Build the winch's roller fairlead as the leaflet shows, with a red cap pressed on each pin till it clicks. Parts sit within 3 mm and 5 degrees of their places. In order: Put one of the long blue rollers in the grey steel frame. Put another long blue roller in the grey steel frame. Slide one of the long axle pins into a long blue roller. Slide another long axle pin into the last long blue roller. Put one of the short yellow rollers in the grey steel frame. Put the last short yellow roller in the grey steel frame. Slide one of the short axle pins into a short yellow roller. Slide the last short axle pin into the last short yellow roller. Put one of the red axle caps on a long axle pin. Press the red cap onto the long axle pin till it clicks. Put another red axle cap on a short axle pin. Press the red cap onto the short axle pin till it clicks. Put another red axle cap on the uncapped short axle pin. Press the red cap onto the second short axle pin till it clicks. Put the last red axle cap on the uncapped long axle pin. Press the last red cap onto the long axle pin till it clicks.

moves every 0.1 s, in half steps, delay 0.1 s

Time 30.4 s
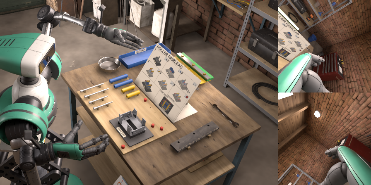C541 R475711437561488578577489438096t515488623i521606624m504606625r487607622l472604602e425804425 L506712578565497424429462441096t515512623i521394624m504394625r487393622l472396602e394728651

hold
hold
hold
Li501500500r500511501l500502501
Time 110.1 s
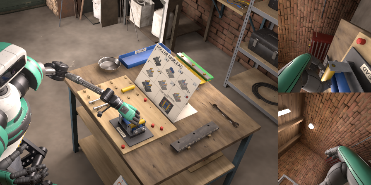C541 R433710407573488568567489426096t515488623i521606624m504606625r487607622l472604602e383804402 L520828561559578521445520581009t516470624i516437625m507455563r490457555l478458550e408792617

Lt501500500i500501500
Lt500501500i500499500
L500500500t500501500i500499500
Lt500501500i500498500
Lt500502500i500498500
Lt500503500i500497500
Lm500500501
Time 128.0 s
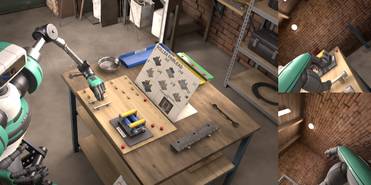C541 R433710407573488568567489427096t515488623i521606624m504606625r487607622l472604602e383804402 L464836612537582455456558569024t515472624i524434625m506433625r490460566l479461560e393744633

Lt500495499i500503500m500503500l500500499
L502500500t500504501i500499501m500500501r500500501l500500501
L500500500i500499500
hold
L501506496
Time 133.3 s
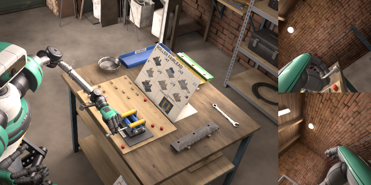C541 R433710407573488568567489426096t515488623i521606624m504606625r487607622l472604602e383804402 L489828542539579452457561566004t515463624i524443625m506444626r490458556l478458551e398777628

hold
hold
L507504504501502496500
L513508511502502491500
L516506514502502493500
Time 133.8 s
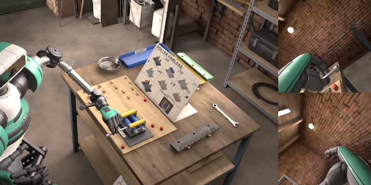C541 R433710407573488568567489426096t515488623i521606624m504606625r487607622l472604602e383804402 L490828543540578452458562567004t515463624i524443625m506444626r490458556l478458551e398779628

L518500514
L522498515
L527500518
L536498526
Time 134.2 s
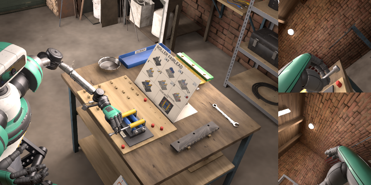C541 R433710407573488568567489426096t515488623i521606624m504606625r487607622l472604602e383804402 L494829545541578453460562568004t515463624i524443625m506444626r490458556l478458551e399780627

L543498530
L543498530
L537500525
L522498515
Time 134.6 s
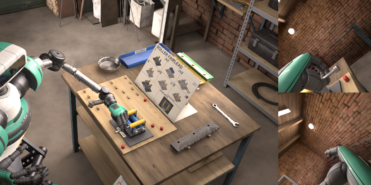C541 R433710407573488568567489426096t515488623i521606624m504606625r487607622l472604602e383804402 L502829551541578453460562568004t515463624i524443625m506443626r490458556l478458551e403781625

hold
hold
hold
hold
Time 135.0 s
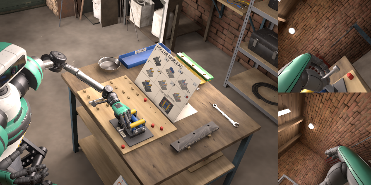C541 R433710407573488568567489426096t515488623i521606624m504606625r487607622l472604602e383804402 L505829553541578453460562568004t515463624i524443625m506443626r490458556l478458551e404782624

Lt500491497i499504499m500505498
Lt500501500i500501500m500501500
Li500499500m500499500
Lt500501500i500498500m500498500
Lt500501500i500497500m500498500
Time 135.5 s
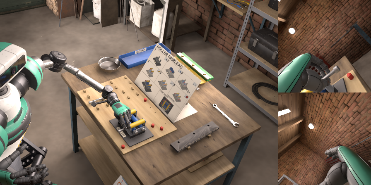C541 R433710407573488568567489426096t515488623i521606624m504606625r487607622l472604602e383804402 L504829553541578453460562568008t515465625i524442625m506442626r490458556l478458551e404782625

Lt500502500i500497500m500497500
Lt500507500i500493500m500492499r500500503l500501503
Lr500501504
Lr501503504l501502506
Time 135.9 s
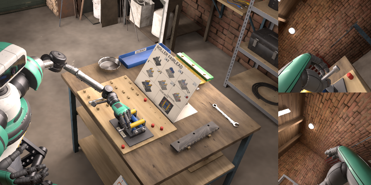C541 R433710407573488568567489426096t515488623i521606624m504606625r487607622l472604602e383804402 L504829553541578453460562568018t515469625i524436625m506436625r490458558l478459552e404782625

Lm500499500r500501505l500501503
Lr500500504l500500503
Lr500499503l500500502
L495494503r500500502
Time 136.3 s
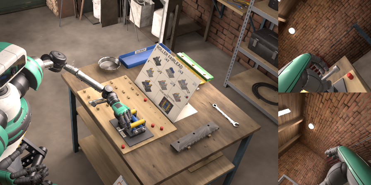C541 R433710407573488568567489426096t515488623i521606624m504606625r487607622l472604602e383804402 L504829553541578453460562568023t515472624i524434625m506434625r490460563l478460557e404782625

L485482506r500500502l501500501
L463480501501498498500l501500501
L439488487503494495500
L423506472504490493500l500501501
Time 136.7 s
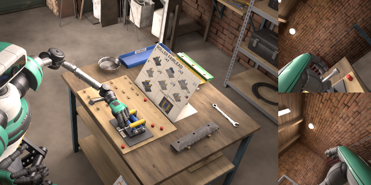C541 R433710407573488568567489426096t515488623i521606624m504606625r487607622l472604602e383804402 L500826553543578454460562567023t515472625i524434625m506434625r490460566l479460559e402779627

L422518462506488490500
L444528465504490491500
L479534476503494495500
L503528487
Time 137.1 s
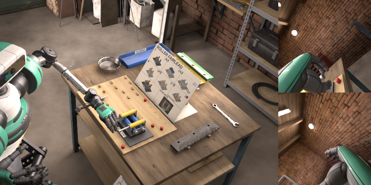C541 R433710407573488568567489426096t515488623i521606624m504606625r487607622l472604602e383804402 L487830547551576460459563566023t515472625i524434625m506434625r490460566l478461559e391779629

L509514494
L501504498
hold
hold
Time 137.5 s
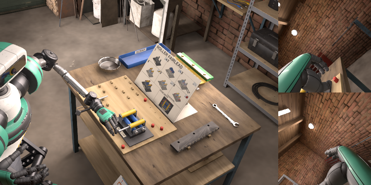C541 R433710407573488568567489426096t515488623i521606624m504606625r487607622l472604602e383804402 L488832546551576460459562566023t515472625i524434625m506434625r490460566l478461559e391783628

hold
hold
L515500511
L530498519
L540496527
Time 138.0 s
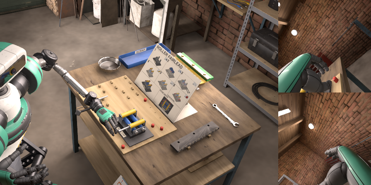C541 R433710407573488568567489426096t515488623i521606624m504606625r487607622l472604602e383804402 L488832546551576460459562566023t515472625i524434625m506434625r490460566l478461559e391783628

L540496527
L535496524500498500500
L528498520
L523498517
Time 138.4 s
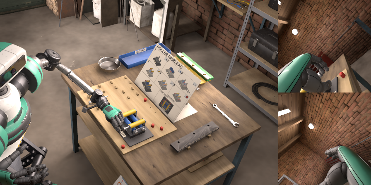C541 R433710407573488568567489426096t515488623i521606624m504606625r487607622l472604602e383804402 L496832551551576460458562566023t515472625i524434625m506434625r490460566l478461559e396782627

L522498515
hold
L505500503
hold
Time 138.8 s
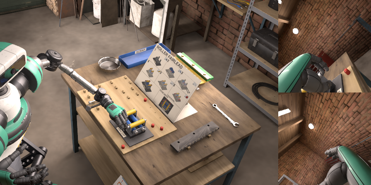C541 R433710407573488568567489426096t515488623i521606624m504606625r487607622l472604602e383804402 L501832554551576460458562566023t515472625i524434625m506434625r490460566l478461559e398782627

hold
L487490497
L474478496500502500500
L469452500
L470434504
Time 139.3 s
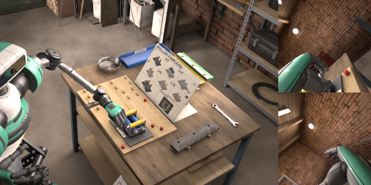C541 R433710407573488568567489426096t515488623i521606624m504606625r487607622l472604602e383804402 L498830554551576460458562566023t515472625i524434625m506434625r490460566l478461559e396780628

L476434504
L482452503
L492474502
hold
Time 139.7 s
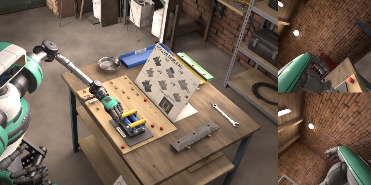C541 R433710407573488568567489426096t515488623i521606624m504606625r487607622l472604602e383804402 L493818554551576460459562567023t515472625i524434625m506434625r490460566l478461559e393769632

hold
hold
hold
L502498501
L510494508501496498500
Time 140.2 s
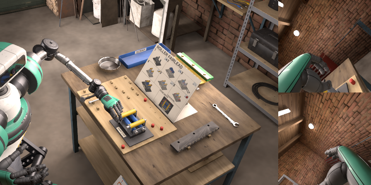C541 R433710407573488568567489426096t515488623i521606624m504606625r487607622l472604602e383804402 L493817554551576460459562567023t515472625i524434625m506434625r490460566l478461559e393768632

L525488518500488494500
L541480533502478491500
L557474552503470489500
L568468571505462486500
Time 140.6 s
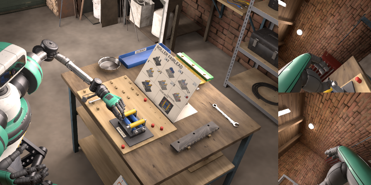C541 R433710407573488568567489426096t515488623i521606624m504606625r487607622l472604602e383804402 L498815558556575465456563564023t515472625i524434625m506434625r490460566l478461559e393770632

L572470595507454488500
L569476615509448494500e490534492
L557486634511444503500e487540489
L535502646512444515500e484546486
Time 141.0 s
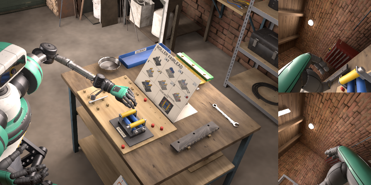C541 R433710407573488568567489426096t515488623i521606624m504606625r487607622l472604602e383804402 L513809577569571487443565551023t515472625i524434625m506434625r490460566l478461559e391775631

L512518652513448526500e480546485
L484538647509456537500e477550483
L457550631503470545500e476550479
L433560608496484550500e472550478
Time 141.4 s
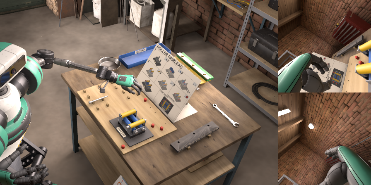C541 R433710407573488568567489426096t515488623i521606624m504606625r487607622l472604602e383804402 L516812607556581516419550532023t515472625i524434625m506434625r490460566l478461559e388783628

L414558582491500552500e471546476
L400554554481518548500e471544476
L394538529475532537500e469538477
L391524509471542524500e469536475
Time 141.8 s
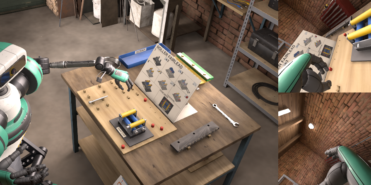C541 R433710407573488568567489426096t515488623i521606624m504606625r487607622l472604602e383804402 L499824625526596512406522528023t515472625i524434625m506434625r490460566l478461559e382792624

L394506498469550508500e469532475
L399490493467552494500e471528476
L407480493469550483500
L414472495473546474500
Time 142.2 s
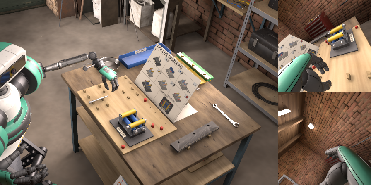C541 R433710407573488568567489426096t515488623i521606624m504606625r487607622l472604602e383804402 L478826625517597485418523552023t515472625i524434625m506434625r490460566l478461559e375799619

L423468497478542469500
L432470499481534468500e482512486
L445474502484526469500e483508490
L457478503489518474500
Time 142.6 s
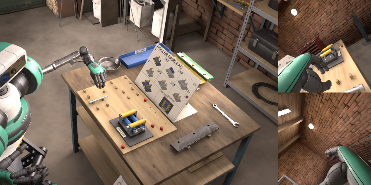C541 R433710407573488568567489426096t515488623i521606624m504606625r487607622l472604602e383804402 L463820624529589464442546567023t515472625i524434625m506434625r490460566l478461559e370803614

L471484501494512483500
L485490500496508493500
hold
hold
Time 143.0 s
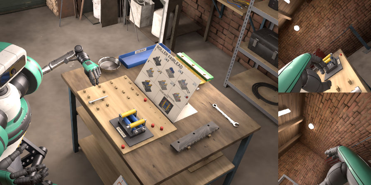C541 R433710407573488568567489426096t515488623i521606624m504606625r487607622l472604602e383804402 L456816624536582455455557569023t515472625i524434625m506434625r490460566l478461559e368804613

L502500500500500500500
L500500500
L500502500t500499500
L500514500i500501500m500501500
L500530500
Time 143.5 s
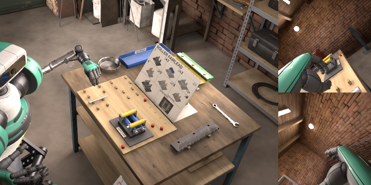C541 R433710407573488568567489426096t515488623i521606624m504606625r487607622l472604602e383804402 L456816624536582455455557569023t515472625i524434625m506434625r490460566l478461559e369804613

L500550500
L500564500501498498500
L500570500
L500568500
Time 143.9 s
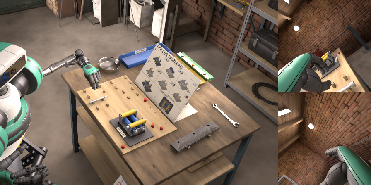C541 R433710407573488568567489426096t515488623i521606624m504606625r487607622l472604602e383804402 L456825624537582455455558568022t515471624i524435625m506435625r490460566l478461559e369806611

L500556500
L500542500
L500522500
hold
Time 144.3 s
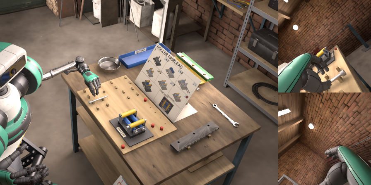C541 R433710407573488568567489426096t515488623i521606624m504606625r487607622l472604602e383804402 L456837624537581456455558568022t515471624i524435625m506435625r490460566l478461559e370809609

hold
hold
hold
L504512493e500498502
L509524485498500500500
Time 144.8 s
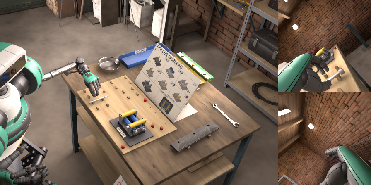C541 R433710407573488568567489426096t515488623i521606624m504606625r487607622l472604602e383804402 L456838624537582456455558568022t515471624i524435625m506435625r490460566l478461559e370809609

L512530482
L512530482
L507518488
hold
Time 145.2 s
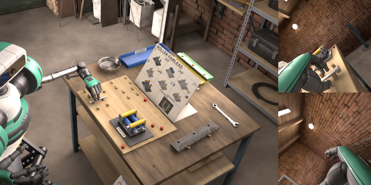C541 R433710407573488568567489426096t515488623i521606624m504606625r487607622l472604602e383804402 L459844621537581455455558568022t515471624i524435625m506435625r490460566l478461559e371810608

hold
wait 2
L502500500500502500500
Lt500497500i500502500m500503500
Lt500495500i500504500m500505500
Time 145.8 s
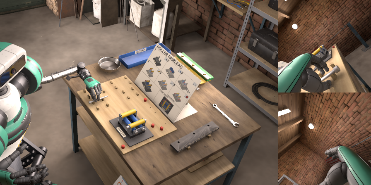C541 R433710407573488568567489426096t515488623i521606624m504606625r487607622l472604602e383804402 L459844620537581455455558568021t515471624i524435625m506435625r490460566l478461559e372810607

Lt500495500i500505500m500505500
Lt500495500i500505500m500505500
Lt500495500i500505500m500505500
Lt500495500i500505500m500505500
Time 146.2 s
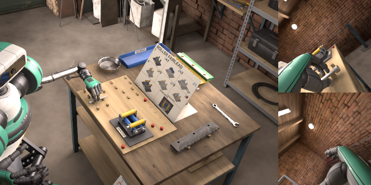C541 R433710407573488568567489426096t515488623i521606624m504606625r487607622l472604602e383804402 L459844620537581455456558568011t515466625i524440625m506440625r490460566l478461559e372810608

Lt500500499i499505500m500503500
Lt500495498i499502499m500502498
Lt501488496i499504498m500505497r500500498l501500498
Lt502482494i498506497m500507496r500500497
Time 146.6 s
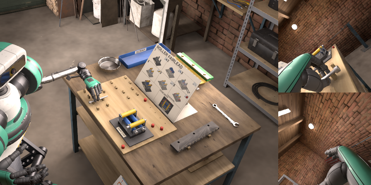C541 R433710407573488568567489426096t515488623i521606624m504606625r487607622l472604602e383804402 L459844620537581455456558568007t515465624i524443626m506443626r490460566l478461559e372810608

Lt502482493i498507497m499508496r500500497l501499497
Lt502483494r500500497
Li499508497r500500497l501500498
Lr500500497l500500498
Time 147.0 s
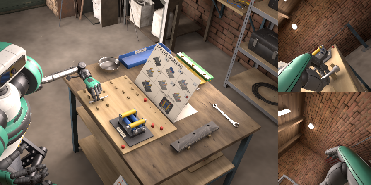C541 R433710407573488568567489426096t515488623i521606624m504606625r487607622l472604602e383804402 L459845620537581455456558568005t515463624i523443625m506443625r490460562l479460556e372810608

Lr500500497l500500498
hold
L500490500t501484494r500499497l500499498
L500472500
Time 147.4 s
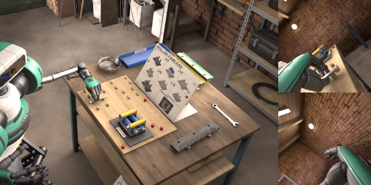C541 R433710407573488568567489426096t515488623i521606624m504606625r487607622l472604602e383804402 L459845620537581455456558568005t515463624i524443625m506443625r490460559l479460554e372810608

L503448489
L510430466r499499499l500499499
L519428437498502500500
L526440415
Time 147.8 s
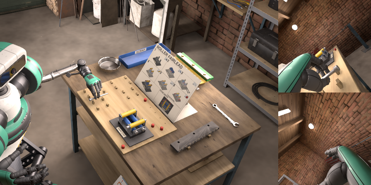C541 R433710407573488568567489426096t515488623i521606624m504606625r487607622l472604602e383804402 L460836618537581455456558568005t515463624i524443625m506443625r490459557l478459552e370810607

L528458400498500499500r500499499l500500499
L530470393497500497500e487518472
L532478391497500497500
L532482391497500497500
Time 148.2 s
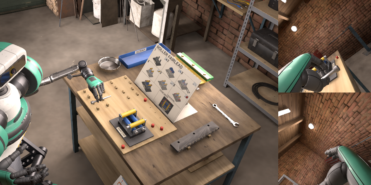C541 R433710407573488568567489426096t515488623i521606624m504606625r487607622l472604602e383804402 L465826599537581454456559568005t515463624i524443625m506443625r490458556l478458551e367813603

L534484390497500497500
L534484390497500497500
L533490395497500497500
L533500403497500497500
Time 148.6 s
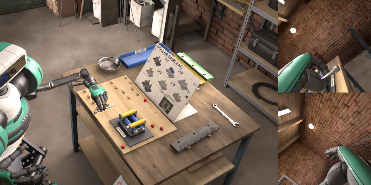C541 R433710407573488568567489426096t515488623i521606624m504606625r487607622l472604602e383804402 L472823576538580453457560567005t515463624i524443625m506443625r490458556l478458551e368816597

L529516429497500497500
L521532462
L514534488
hold
